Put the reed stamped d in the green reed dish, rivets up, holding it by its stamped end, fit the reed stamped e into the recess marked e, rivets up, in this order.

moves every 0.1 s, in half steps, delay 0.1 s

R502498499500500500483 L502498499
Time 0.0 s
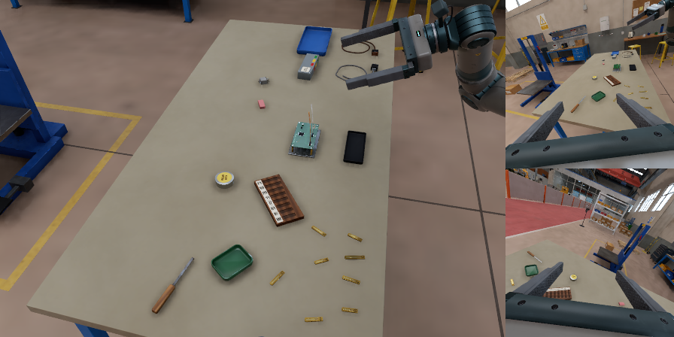C543 R551620466407534513504476597128e657659496 L484653318487536592599504513128e554686240

R499508490500498500500
R491522476499496498473
R480544454499492496500
R470564434498486492483
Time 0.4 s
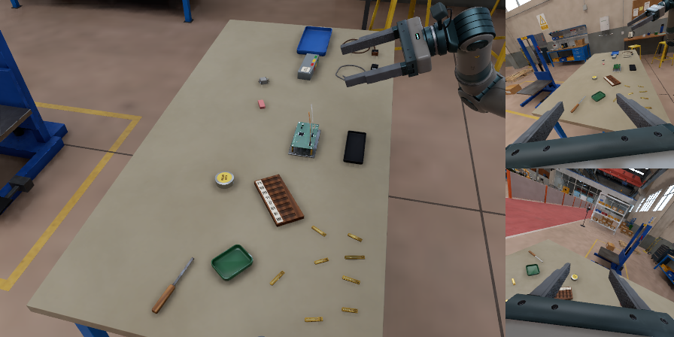C543 R551621465407535512504476597094e656660496 L484653318487536592599504513128e554686240

R461582418497480490500
R458594406497476488483
R457600402496474487500
R456602400498472486483
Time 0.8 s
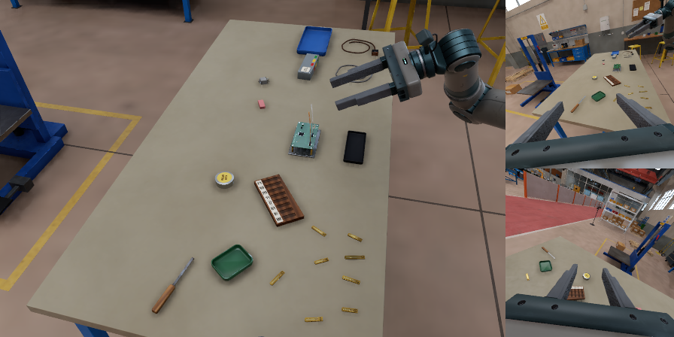C543 R545633454408539503494477597060e651667492 L484653318487536592599504513128e554686240

R456604400495470485500
R454604401495468485483
R454604401495466485500
R454604401495466483500
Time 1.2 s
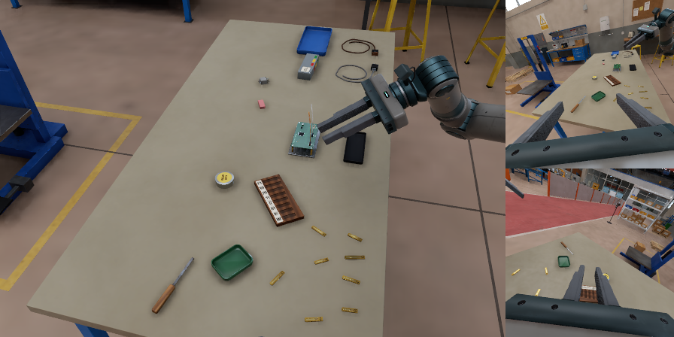C543 R537652436413547486474481595026e645676486 L484653318487536592599504513128e554686240

R457606402495466483500
R457606402495466483500
R457608404497466484500
R457606404495466485500
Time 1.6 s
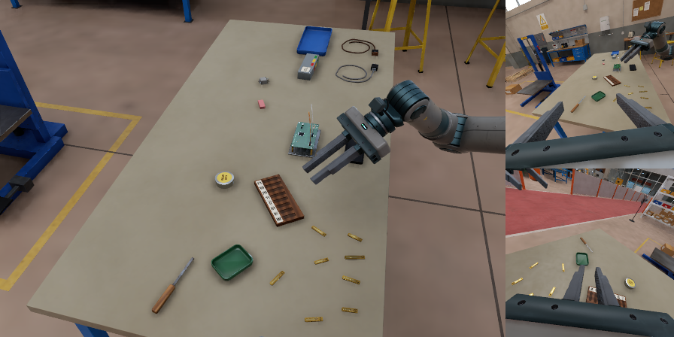C543 R529669421422555469455487589026e638684479 L484653318487536592599504513128e554686240

R458608406495468485500
R456608409495470485500
R457610411496472487500
R458610414498474486500
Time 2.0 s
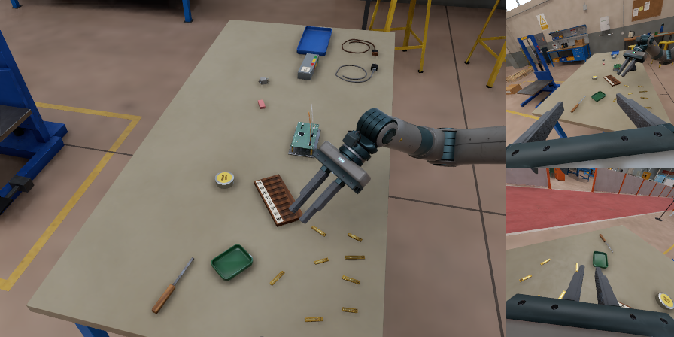C543 R521687406434560455439493579026e631690471 L484653318487536592599504513128e554686240

R465604425497478488500
R469592438497482490500
R478574454498486494500
R485556469499490496500
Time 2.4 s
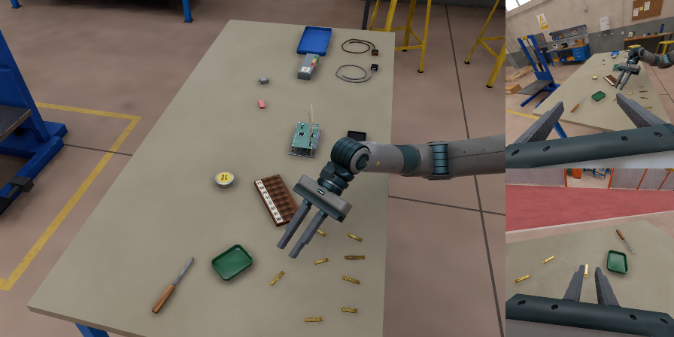C543 R516702395443563447431498572026e625694462 L484653318487536592599504513128e554686240

R491536484
hold
hold
hold
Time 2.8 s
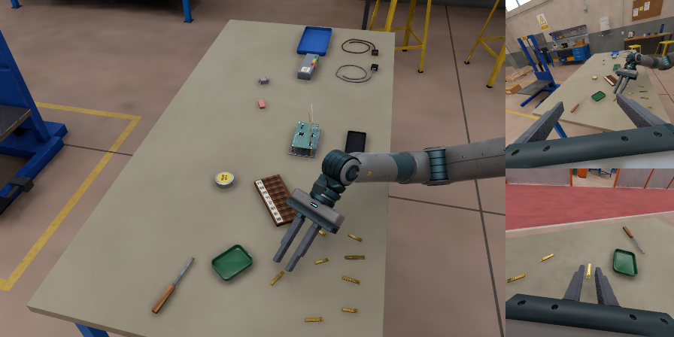C543 R513710391447564444427500569026e623696459 L484653318487536592599504513128e554686240

hold
hold
hold
R504498501
R504496501
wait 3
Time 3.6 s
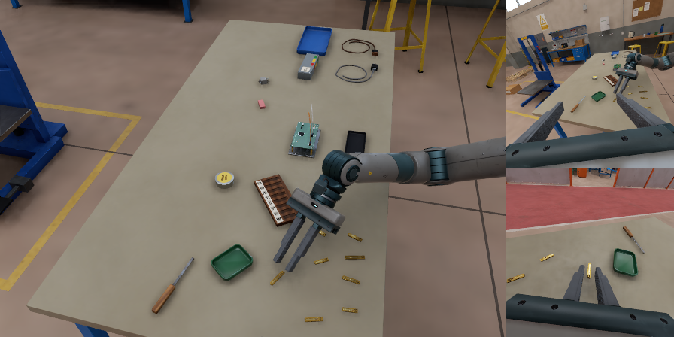C543 R514710391447564444427500569026e623696459 L484653318487536592599504513128e554686240

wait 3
R499510498
R496520495
R496528493
R496526495
R499520496
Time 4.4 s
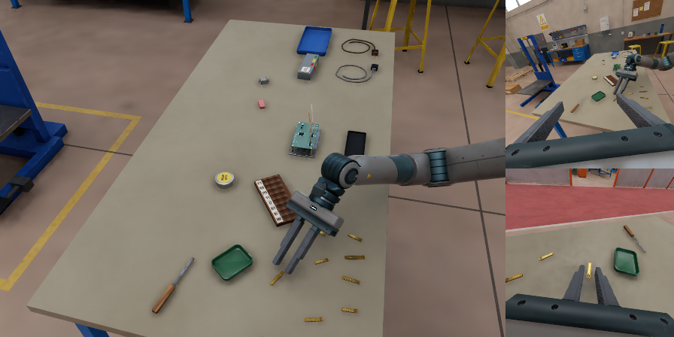C543 R513712390447564444427500569026e623697458 L484653318487536592599504513128e554686240

R500514500
hold
R502502501
hold
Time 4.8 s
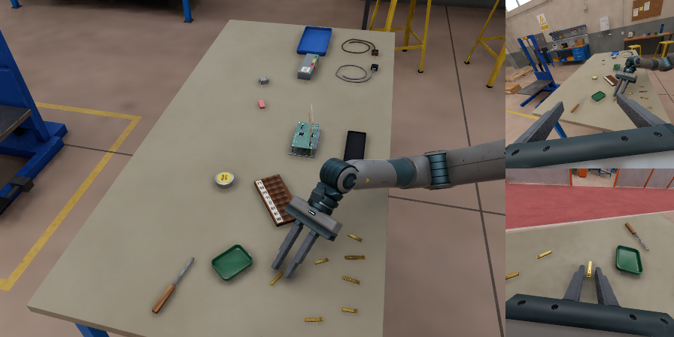C543 R512715390447564444427500569026e624698457 L484653318487536592599504513128e554686240

hold
R502498499500498500481
hold
hold
hold
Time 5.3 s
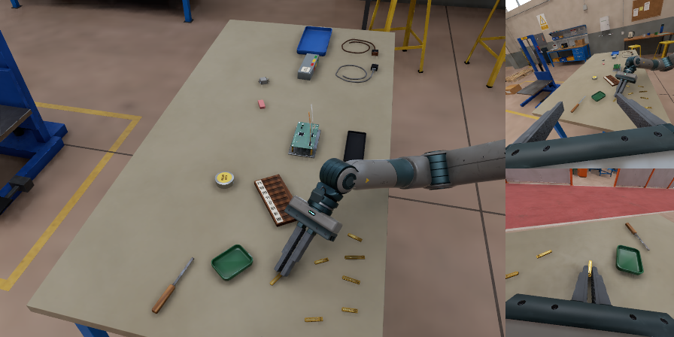C543 R512715390447564444427500568008e623698457 L484653318487536592599504513128e554686240

hold
R502498501501500502497
R502498501501500502505
hold
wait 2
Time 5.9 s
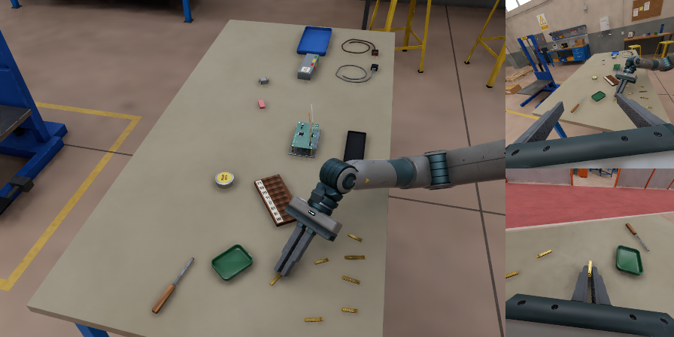C543 R512715390447564444427499568008e624698457 L484653318487536592599504513128e554686240

hold
R499482502500504500500
R493466504500508500500
R474446510500518500500
R455440516499528498500
R432446522500536500500
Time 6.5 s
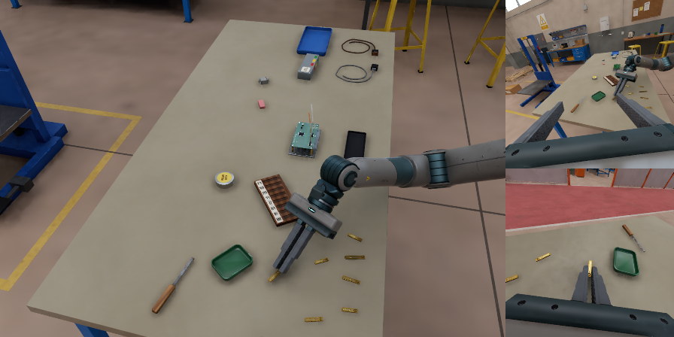C543 R511711390445564446430499571008e622697457 L484653318487536592599504513128e554686240

R419458528500542500500
R411476530500544500500e447502449
R410490533500546500500
R417506531500542500500
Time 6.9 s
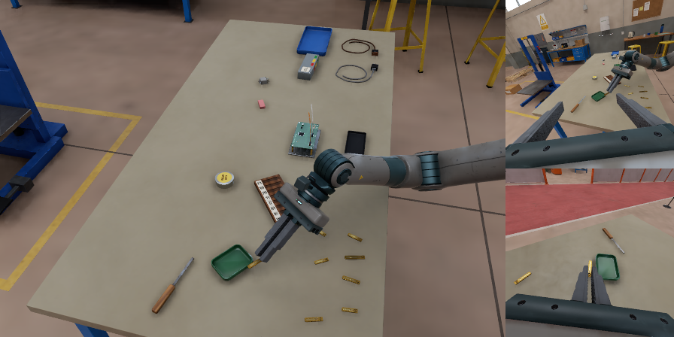C543 R499704394436564458446500584008e614696453 L484653318487536592599504513128e554686240

R427516528502536499500
R446524520502528501500
R463528515501520502500
R482522510501512502500
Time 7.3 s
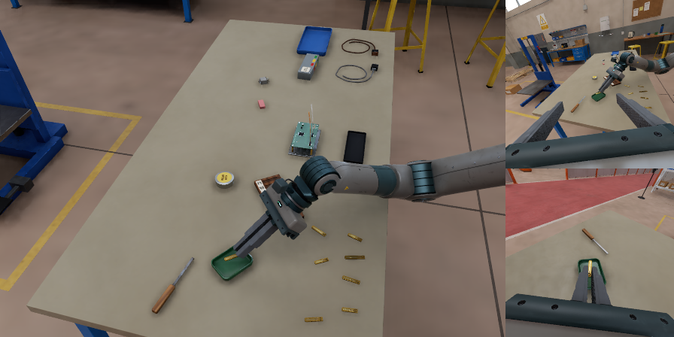C543 R486706398429565472464500593008e608696444 L484653318487536592599504513128e554686240

R493512504
hold
hold
hold
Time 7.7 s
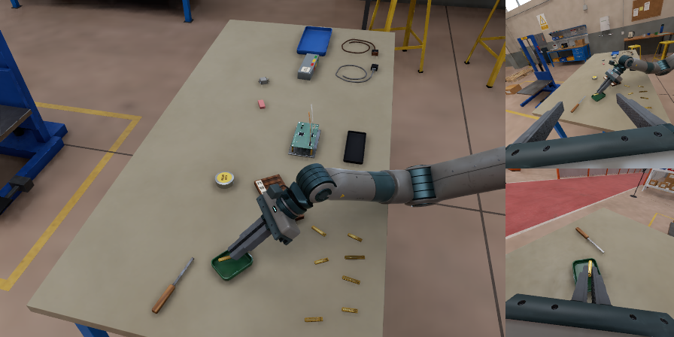C543 R484709399427564476469500595008e607698442 L484653318487536592599504513128e554686239

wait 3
R502508501
R502518501
R502524501
R502522501
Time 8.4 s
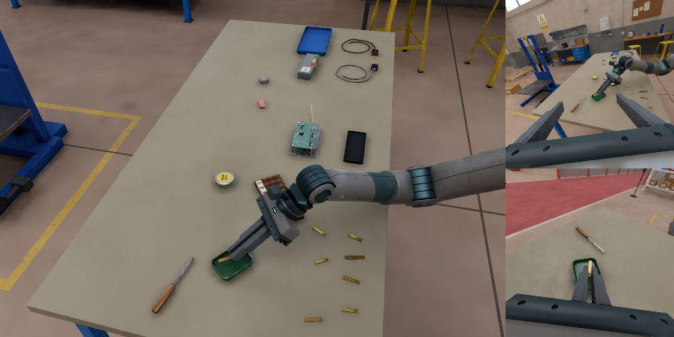C543 R484710399427564476469500595008e608698442 L484653318487536592599504513128e554686239

R502516501
R502512499
hold
hold
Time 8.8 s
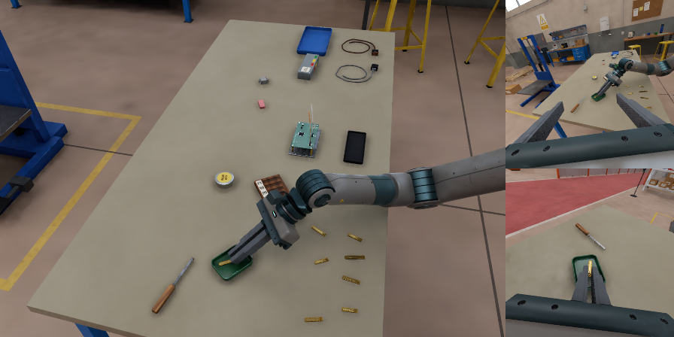C543 R484714399427564476469500595008e609699441 L484653318487536592599504513128e554686240

hold
R502498501500500500510
R502498501500500500508
hold
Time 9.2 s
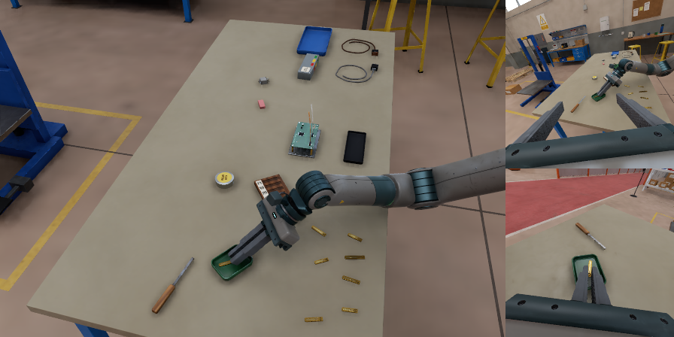C543 R483714399427564476469500595008e609699441 L484653318487536592599504513128e554686240

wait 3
R509478503500502500500
R519458507499506498503
R542440515498516494500
R566434520497528490500
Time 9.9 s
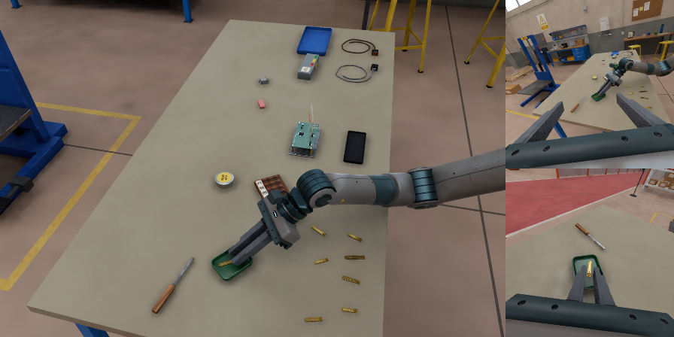C543 R484712399427564477470500595019e609699442 L484653318487536592599504513128e554686240

R585442527496538487500
R592454529496546487504
R593468531497548484500
R593478531497550484500e500496506
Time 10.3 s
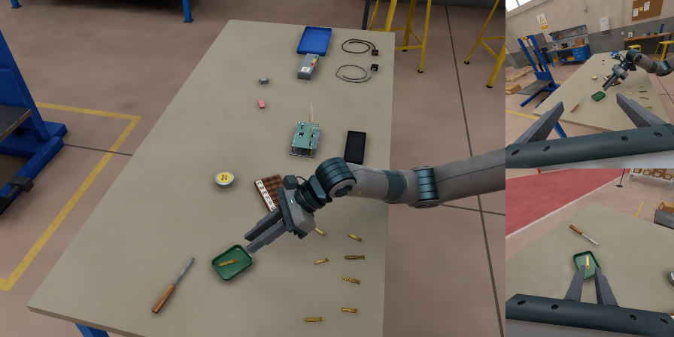C543 R496703403428568489487503599023e610700442 L484653318487536592599504513128e554686240

R591484532497550482500e493478527
R591488532497550482503e490464545
R588494530495548483500e486458546
R589498532495548483500e484456544
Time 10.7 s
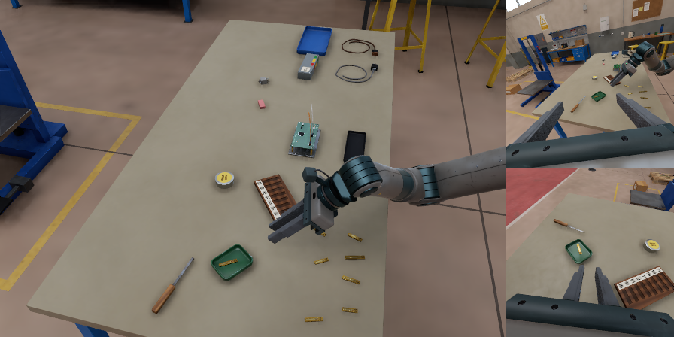C543 R510700408433574506514505599026e611698445 L484653318487536592599504513128e554686240

R591504532495548483500e483456542
R591508534497550482500e483454542
R595516532497548482500e483428563
R596522534497548482500e479396585
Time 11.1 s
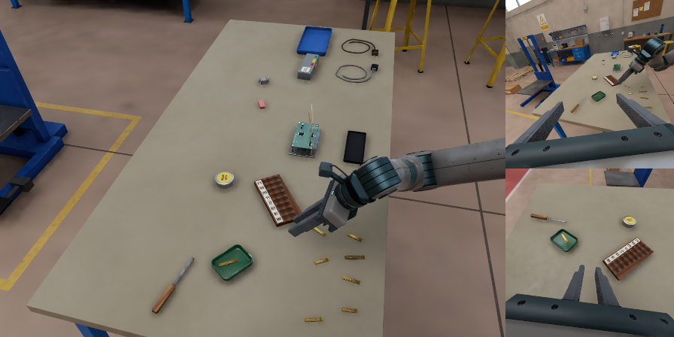C543 R524700412444580520540505592026e609692452 L484653318487536592599504513128e554686240

R592534537497544482500e486392587
R582544538495540485500e496414570
R559548531496532487500e502448543
R537542520497522490500e502472522
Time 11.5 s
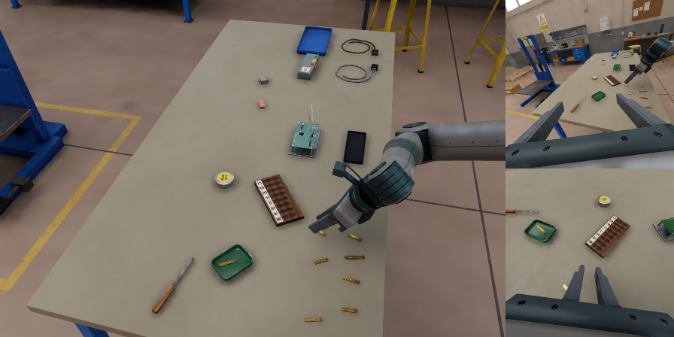C543 R537705418457584532561502579026e607677465 L484653318487536592599504513128e554686240

R517528509e500486508
hold
R504504501499502498500
hold
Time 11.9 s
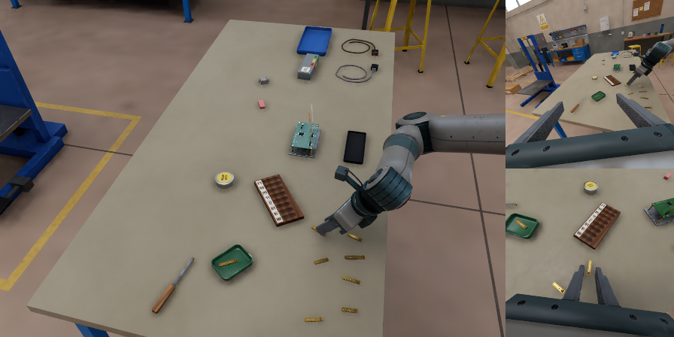C543 R542710420463586535569500573026e607674468 L484653318487536592599504513128e554686240

hold
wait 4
R499510504e502496506
R496520507e503492510
R494526508e503490512
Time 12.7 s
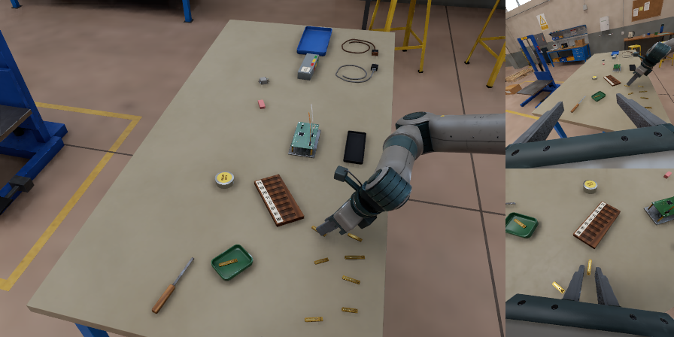C543 R542711420464587535569500572026e607674468 L484653318487536592599504513128e554686240

R493524506e501486512
R497520505e499484511
R499514502e500484513
Re498486509
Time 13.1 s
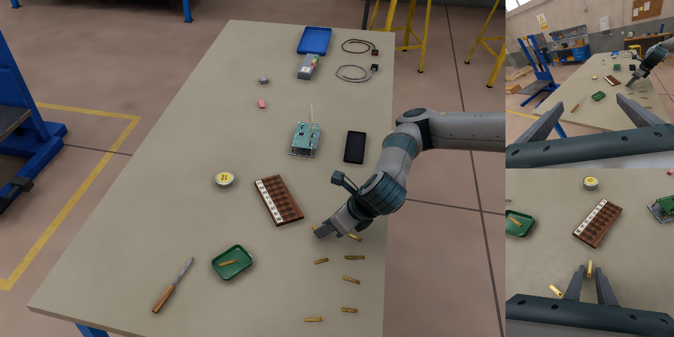C543 R540715421464586535569500572026e608672469 L484653318487536592599504513128e554686240

hold
hold
hold
R502498501500500500480
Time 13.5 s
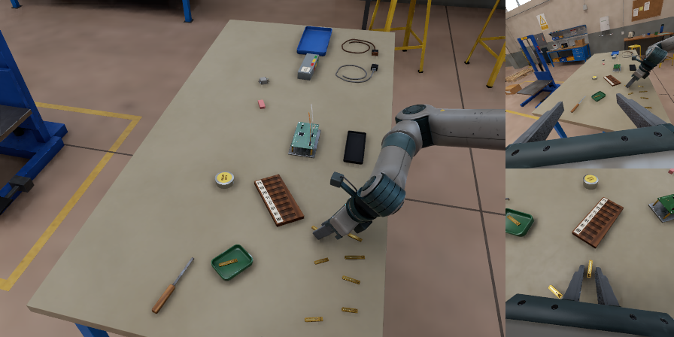C543 R540716421464586535569500572026e607670470 L484653318487536592599504513128e554686239

hold
hold
hold
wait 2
R498482507498494501500e498474515
